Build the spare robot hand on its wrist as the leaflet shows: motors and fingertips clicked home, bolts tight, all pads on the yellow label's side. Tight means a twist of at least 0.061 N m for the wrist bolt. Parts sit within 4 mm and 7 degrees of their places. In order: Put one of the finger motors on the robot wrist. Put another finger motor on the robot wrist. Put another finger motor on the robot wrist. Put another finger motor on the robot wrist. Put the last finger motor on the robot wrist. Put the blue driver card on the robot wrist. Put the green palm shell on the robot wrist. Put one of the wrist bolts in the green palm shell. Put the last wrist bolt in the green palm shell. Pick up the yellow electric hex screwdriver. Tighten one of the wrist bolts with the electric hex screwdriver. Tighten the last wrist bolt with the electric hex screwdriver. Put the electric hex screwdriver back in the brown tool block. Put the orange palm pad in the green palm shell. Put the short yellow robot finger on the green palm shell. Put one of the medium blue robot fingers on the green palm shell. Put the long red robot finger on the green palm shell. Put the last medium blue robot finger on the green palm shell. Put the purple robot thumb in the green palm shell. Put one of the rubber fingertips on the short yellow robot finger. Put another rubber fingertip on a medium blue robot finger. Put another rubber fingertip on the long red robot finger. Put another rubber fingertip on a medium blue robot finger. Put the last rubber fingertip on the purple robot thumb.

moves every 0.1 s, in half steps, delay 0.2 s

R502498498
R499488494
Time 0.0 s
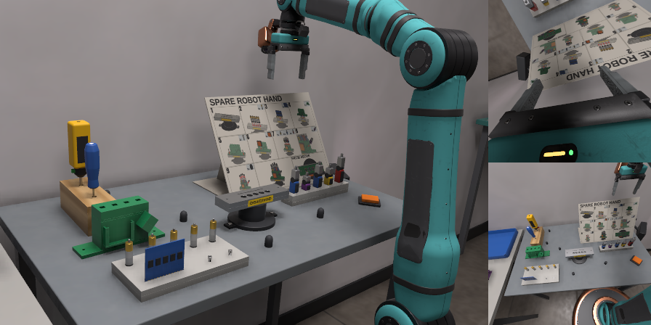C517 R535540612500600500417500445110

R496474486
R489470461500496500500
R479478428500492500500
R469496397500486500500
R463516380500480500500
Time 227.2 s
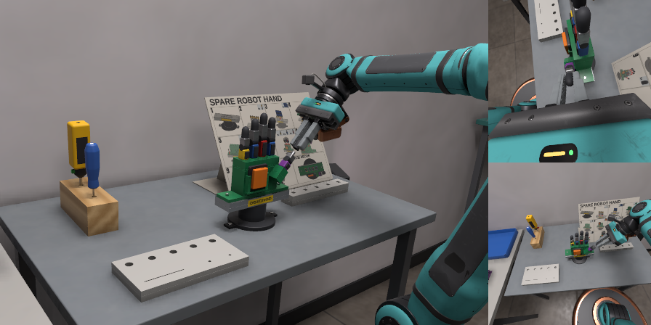C517 R537573529448574457436500577015

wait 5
R500500498
hold
hold
hold
R502500502497500504500
R502502502495500507500
hold
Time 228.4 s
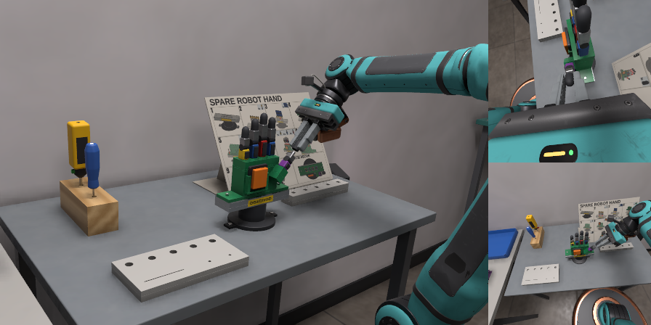C517 R537573529448574457436500577017

R500502498
R499502496
R498504496
R495506495
R493510493
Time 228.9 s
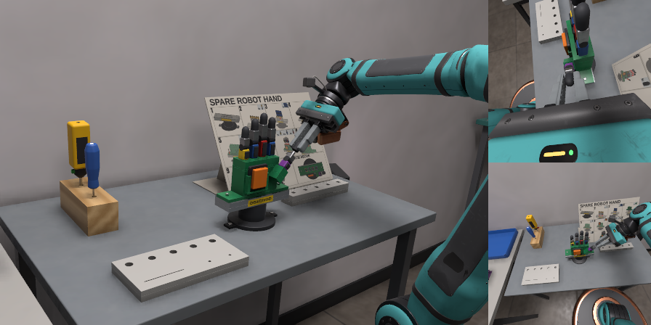C517 R537574529446572456436500577017

R491512489
R491514489
R489516489
R489516489
R491514489
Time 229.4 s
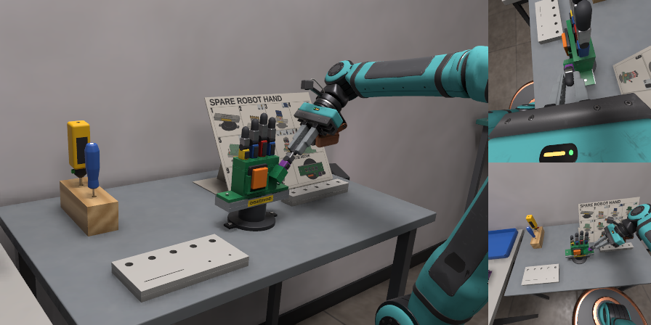C517 R536575528446572456436500577017

R493510493
R497506494
R500502498
R500500498
hold
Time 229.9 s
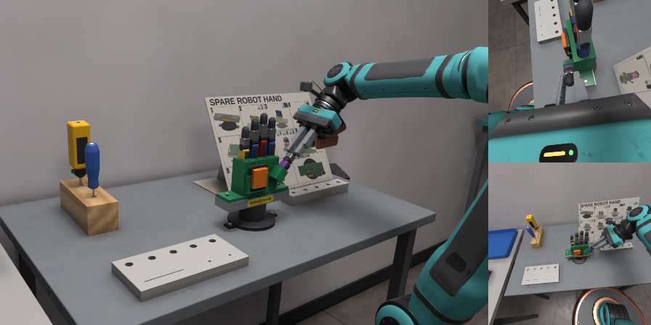C517 R535576527446572456437500577017

hold
R500500498500500500515
hold
hold
hold
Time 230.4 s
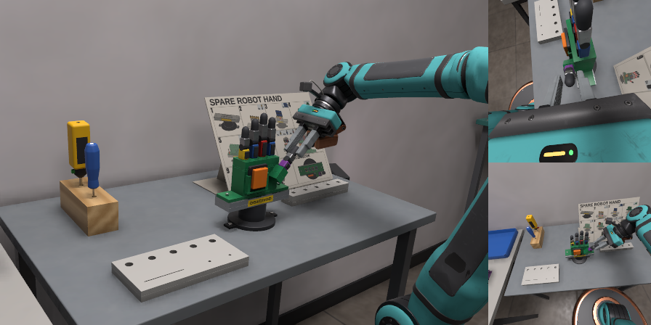C517 R535576527446572456436500577032

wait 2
R509488505
R518474512
R529448523
R536426528
R536404526
R531396520500500500518
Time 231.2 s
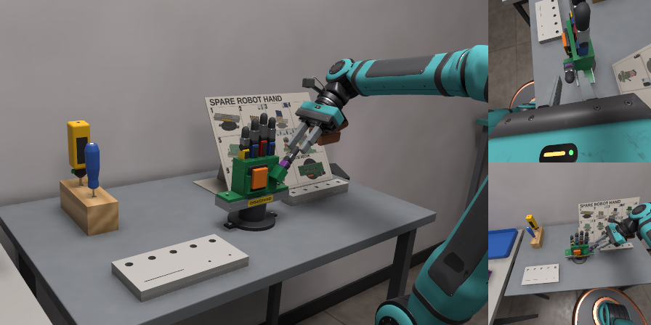C517 R538571530446572456437500577032

R522400515
R515412510
R511434507
R506454501
R504474499
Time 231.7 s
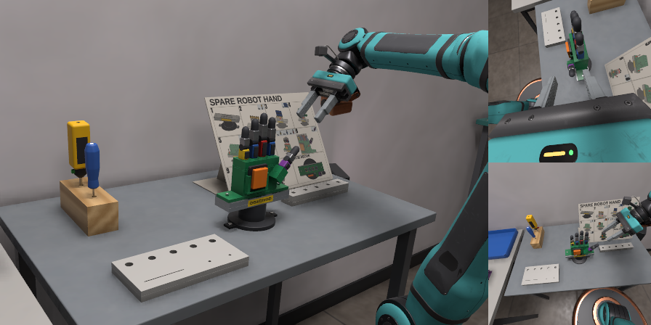C517 R543551534446572456437500577050

hold
hold
hold
hold
hold
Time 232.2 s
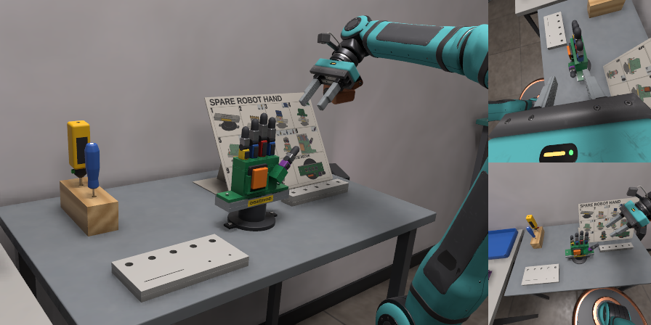C517 R544547535446572456437500577050

hold
hold
hold
hold
hold
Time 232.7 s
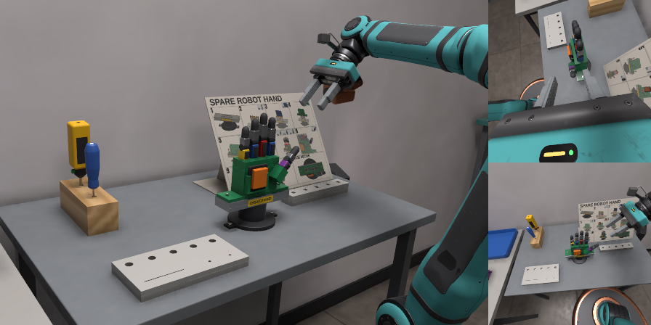C517 R544547535446572456437500577050

hold
hold
hold
hold
hold
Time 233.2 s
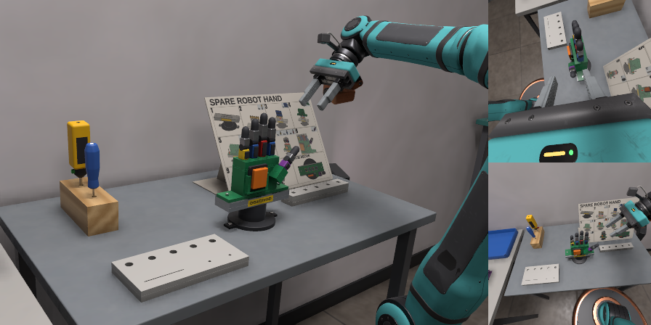C517 R544547535446572456437500577050

done
